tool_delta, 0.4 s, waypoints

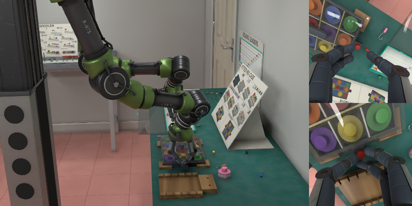R 91 681 1359, 10 99 4, 97 -9 -24, 2, tips 0 -12 144, 12 15 147, -12 -2 142. L 64 598 1611, 0 100 0, -39 0 92, 23, tips 0 21 145, 12 -20 147, -12 -20 146. Base. Camera 721, -1 32 95, 100 3 0

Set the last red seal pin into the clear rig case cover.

R501500499500500500519t500492502i500505499m500518504 L501500500500500500500t500499500i500500500m500500500 B500500500
